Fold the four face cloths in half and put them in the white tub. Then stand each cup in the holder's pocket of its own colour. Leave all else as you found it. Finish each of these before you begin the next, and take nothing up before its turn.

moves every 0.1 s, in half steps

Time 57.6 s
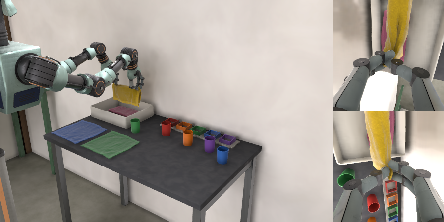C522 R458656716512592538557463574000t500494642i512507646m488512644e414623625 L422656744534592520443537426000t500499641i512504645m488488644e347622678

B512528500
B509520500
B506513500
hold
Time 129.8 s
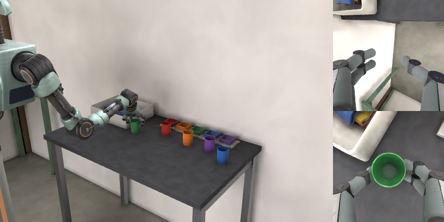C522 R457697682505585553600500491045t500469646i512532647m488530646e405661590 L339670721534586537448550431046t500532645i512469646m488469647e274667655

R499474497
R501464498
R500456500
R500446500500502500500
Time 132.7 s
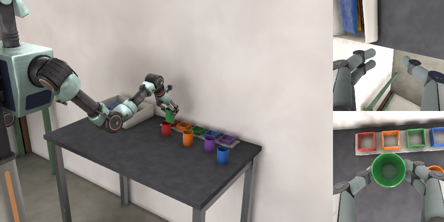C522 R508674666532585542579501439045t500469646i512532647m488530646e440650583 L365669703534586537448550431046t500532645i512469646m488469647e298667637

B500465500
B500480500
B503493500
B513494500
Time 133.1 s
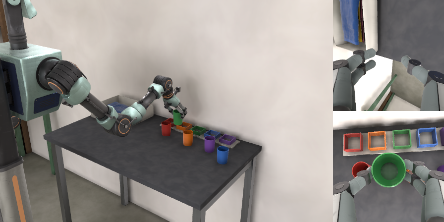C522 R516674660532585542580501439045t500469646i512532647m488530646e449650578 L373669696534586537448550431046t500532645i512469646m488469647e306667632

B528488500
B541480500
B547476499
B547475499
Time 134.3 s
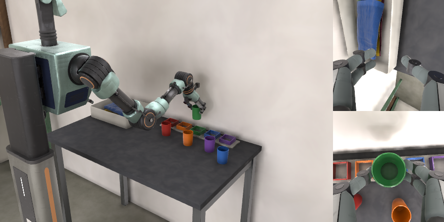C522 R542673673532585542579500439045t500469646i512532647m488530646e476650591 L399670710535586537448550431046t500532645i512469646m488469647e333667645

hold
hold
hold
hold
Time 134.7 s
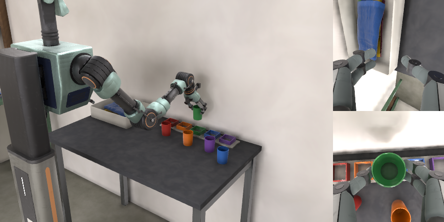C522 R542674674532585542579500439045t500469646i512532647m488531646e476650591 L399670711534586537448550431046t500532645i512469646m488469647e334667645

hold
R501516503
R501532503
R501546503
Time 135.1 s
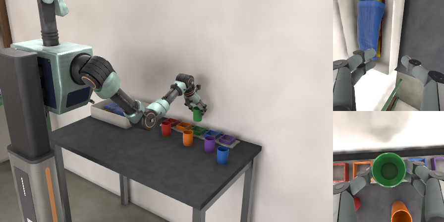C522 R543677674532585542579500439045t500469646i512532647m488531646e475651591 L399670711534587537448550431046t500532645i512469646m488469647e334667645

R500548504
R500544504
R501534503
R500524500501498498500
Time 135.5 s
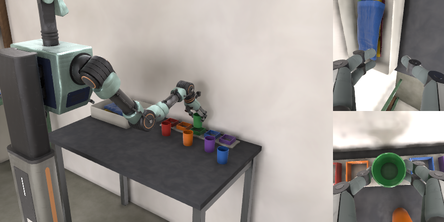C522 R543687675532585542579500439045t500469646i512532647m488531646e474651591 L399670711534586537448550431046t500532645i512469646m488469647e334667645

R498520499
R498518499500500500500
R498516499
R498516499
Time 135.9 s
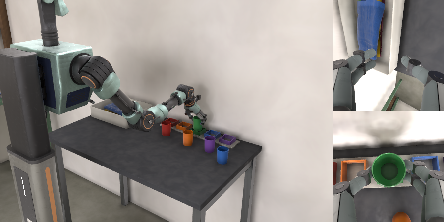C522 R543691676532585542580500440045t500469646i512532647m488531646e474652590 L399670711534586537448550431046t500532645i512469646m488469647e334667645

R499516497
R499512497
R499512497
R498510499
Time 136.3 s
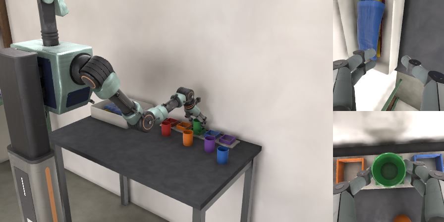C522 R543695675532585542580500440045t500469646i512532647m488531646e473652590 L399670711534586537448550431046t500532645i512469646m488469647e334667645

R498508499
R498506499
R499506497
R499506497
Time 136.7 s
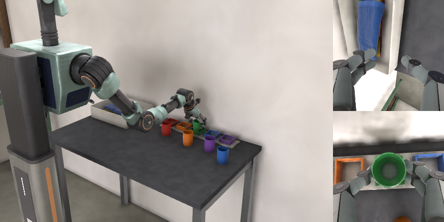C522 R543696676532585542580500440045t500469645i512532647m488531646e473652590 L399670711534586537448550431046t500532645i512469646m488469647e334667645

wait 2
R499502497t500505499i500496499m500497499
R499500497t500499500i500499500m500499500
R499498497t500498500i500501500m500501500
Rt500497500i500503500m500503500
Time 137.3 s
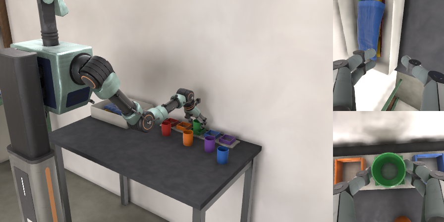C522 R543696676532585542580500440048t500467646i512533647m488532646e473652590 L399670711534586537448550431046t500532645i512469646m488469647e334667645

Rt500497500i500504500m500504500
Rt500493500i500508500m500508500
R499494497t500487500i500512500m500513500
R499492497t500489500
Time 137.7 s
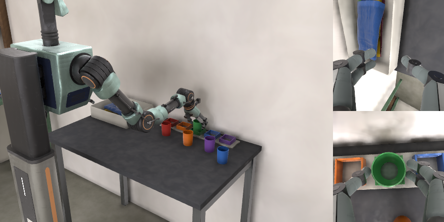C522 R543695675532585542580500440068t500457646i512542647m488542647e473652590 L399670711534586537448550431046t500532645i512469646m488469647e334667645

R497488497
R494484493
R490478488
R489472485
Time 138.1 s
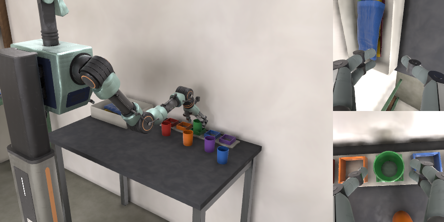C522 R542692674532585542580500440076t500453646i512546647m488546646e473653589 L399670711534586537448550431046t500532645i512469646m488469647e334667645

R486462480
R485458479
R489472485
hold
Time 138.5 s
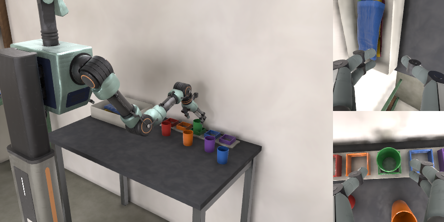C522 R540686671532585542580500440076t500453646i512546647m488546646e472655586 L399670711534586537448550431046t500532645i512469646m488469647e334667645

R499498497
hold
R497492497
R490466488
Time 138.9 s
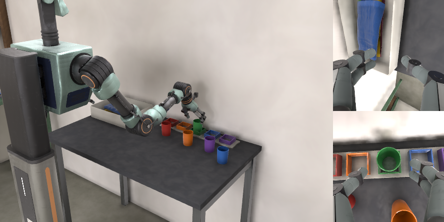C522 R539685670532585542580500440076t500453646i512546647m488546646e472655586 L399670711534586537448550431046t500532645i512469646m488469647e334667645

R483444476
R477454459500494500500
R475480443500490500500
R474496428500488500500
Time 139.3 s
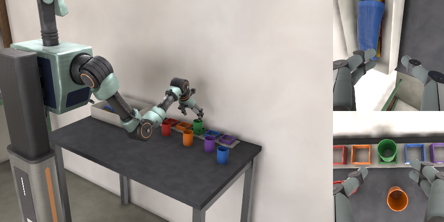C522 R535677661530585544582500443076t500453646i512546647m488546646e472658579 L399670711534586537448550431046t500532645i512469646m488469647e334667645

R474498423500486500500
R472502423499488502500
R470506428499490502500
R471514435500490500500
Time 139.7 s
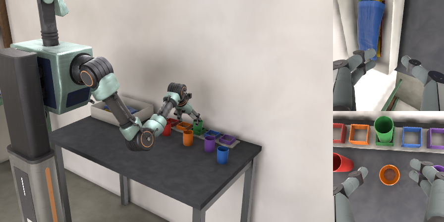C522 R529678645526585546587500450076t500453646i512546647m488546646e474660559 L399670711534586537448550431046t500532645i512469646m488469647e334667645

R473518442500492500500
R477518453500494500500
R483514466499496502500
R489508483
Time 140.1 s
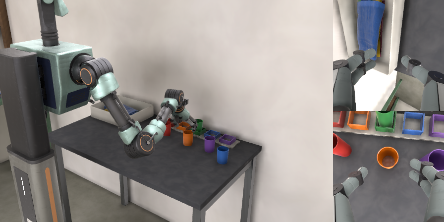C522 R524682636524585547589500454076t500453646i512546647m488546646e475658543 L399670711534586537448550431046t500532645i512469646m488469647e334667645

R496502494500498500500
hold
R498496499
R498498499
R500508504
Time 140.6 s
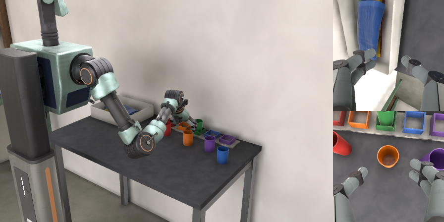C522 R524682636524585547589500455076t500453646i512546647m488546646e475657542 L400670711534586537448550431046t500532645i512469646m488469647e334667645

R505518510
R507528516
R508534518
R510536519
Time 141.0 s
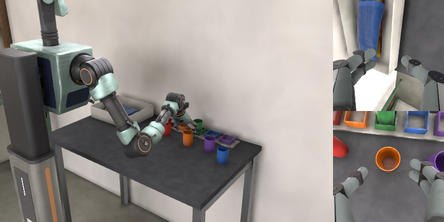C522 R526688639524585547589500455076t500453646i512546647m488546646e472660546 L399670711534586537448550431046t500532645i512469646m488469647e334667645

R508536518
R508530518
R507526516
R505520510
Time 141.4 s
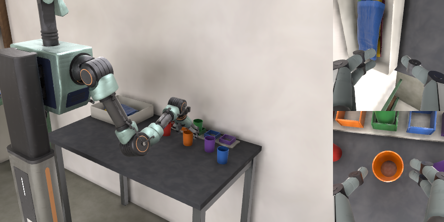C522 R528695644524585547589500455076t500453646i512546647m488546646e469662552 L399670711534586537448550431046t500532645i512469646m488469647e334667645

R502514505
R501506503
R499500502
hold
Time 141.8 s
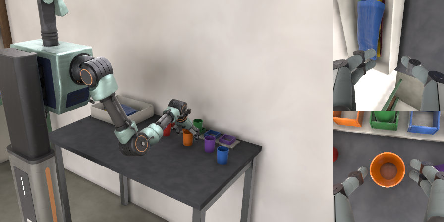C522 R529698645524585547589500455076t500453646i512546647m488546646e469662554 L399670711534586537448550431046t500532645i512469646m488469647e334667645

hold
Rt500504500i500496500m500495500
Rt500505500i500495500
R499498497t500505500i500495500m500495500
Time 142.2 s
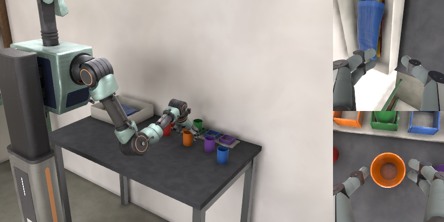C522 R529698645524585547589500455069t500457646i512543647m488542646e469662554 L399670711534586537448550431046t500532645i512469646m488469647e334667645

Rt500505500i500495500m500495500
Rt500505500i500495500m500495500
Rt500505500i500495500m500495500
Rt500505500i500495500m500495500
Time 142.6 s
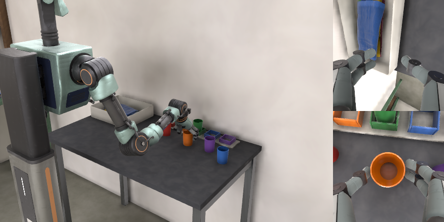C522 R529698645524585547589500455058t500462646i512537647m488537646e469662554 L399670711534586537448550431046t500532645i512469646m488469647e334667645

Rt500505500i500495500m500495500
Rt500505500i500495500m500495500
Rt500505500i500495500m500495500
Rt500505500i500495500m500495500
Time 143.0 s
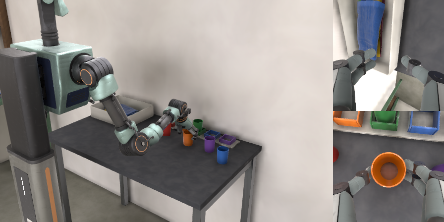C522 R529698645524585547589500455047t500467646i512532647m488531646e469662553 L399670711534586537448550431046t500532645i512469646m488469647e334667645

Rt500499500i500499500m500495500
Rt500502499i500498499m500499500
Rt500506499i500496499m500498500
Rt500511498i500494499m500496499
Ri500493499m500494499
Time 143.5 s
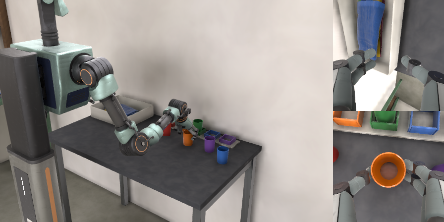C522 R529698645524585547589500455046t500468646i512532647m488530647e469662554 L399670711534586537448550431046t500532645i512469646m488469647e334667645

Rt500510498i500492499
Rm500493499
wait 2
R498488499
R498476499
R497466501
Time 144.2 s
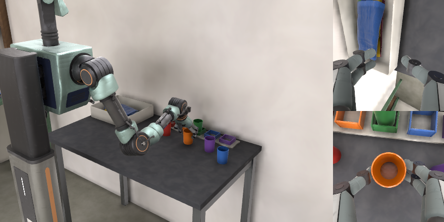C522 R529695645524585547589500455045t500469646i512532647m488530647e469662553 L399670711534586537448550431046t500532645i512469646m488469647e334667645

R495464502
R494464504
R493466508
R491464518
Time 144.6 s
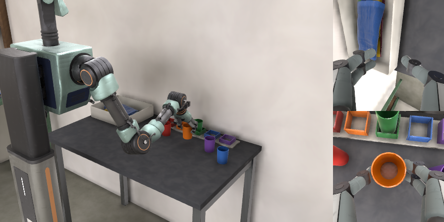C522 R527688646524585547589500455045t500469646i512532647m488530647e471661555 L399670711534586537448550431046t500532645i512469646m488469647e334667645

R489462530
R485462544500498500500
R484464554
R482470557
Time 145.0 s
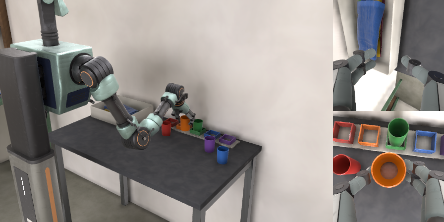C522 R525680656523585547590500456045t500469646i512532647m488530647e469662566 L399670711534586537448550431046t500532645i512469646m488469647e334667645

R483478560
R488486560
R491492557500498500500
R495498558
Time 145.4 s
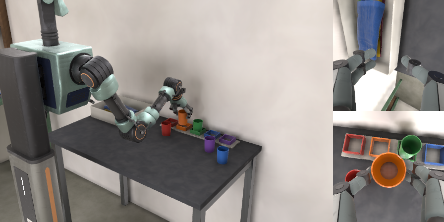C522 R522678669523585547590500456045t500469646i512532647m488530647e465660581 L399670711534586537448550431046t500532645i512469646m488469647e334667645

R499502559
R500504560502498501500
R502506556
R504506546501498498500
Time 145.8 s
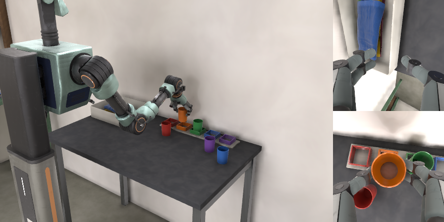C522 R523680682522585548590501457045t500469646i512532647m488530647e464656592 L399670711534586537448550431046t500532645i512469646m488469647e334667645

R505508538
R504510527
R505514519
R506518513
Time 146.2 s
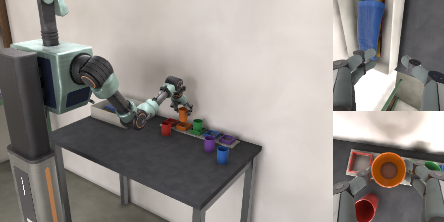C522 R524683687522585548591500458045t500469646i512532647m488530647e464653597 L399670711534586537448550431046t500532645i512469646m488469647e334667645

R506520511
R503522508
R503520503
R502518501
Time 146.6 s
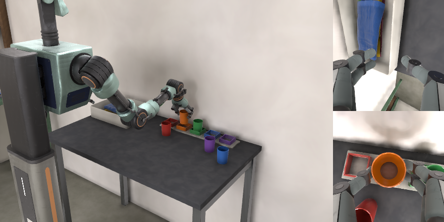C522 R525688689523585548591500458045t500469646i512532647m488530647e465652598 L399670711534586537448550431046t500532645i512469646m488469647e334667645

R501516498
R499516497
R499516497
R499518497
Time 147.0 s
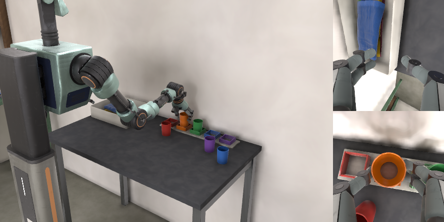C522 R525692689523585548591500458045t500469646i512532647m488530647e465652598 L399670711534586537448550431046t500532645i512469646m488469647e334667645

R499516497
R499514497
R498512499
R498510499
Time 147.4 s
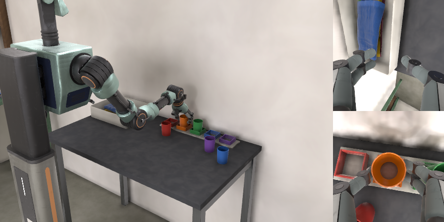C522 R525695689523585548591500458045t500469646i512532647m488530647e465653598 L399670711534586537448550431046t500532645i512469646m488469647e334667645

R499508497
R501504498
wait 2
R499500497t500507499i500494499m500495499
R499498497t500502500i500498500m500498500
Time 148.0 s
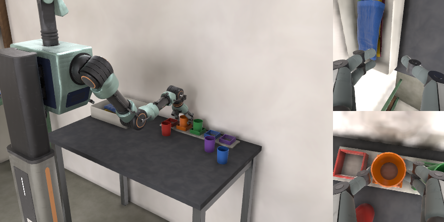C522 R525696689523585548591500458046t500468646i512532647m488530647e465653598 L399670711534586537448550431046t500532645i512469646m488469647e334667645

Rt500499500i500501500m500501500
Rt500498500i500502500m500502500
Rt500497500i500503500m500504500
Rt500496500i500504500m500505500
R501494498t500492500i500508500m500509500
R499492497
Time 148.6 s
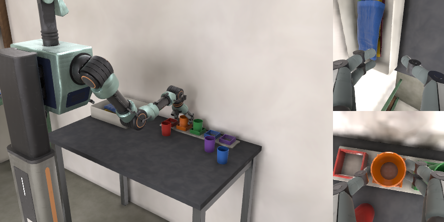C522 R525696689522585548591500458057t500462646i512537647m488536647e465653597 L399670711534586537448550431046t500532645i512469646m488469647e334667645

R498488495i500504500
R495484492
R494476487
R491470484
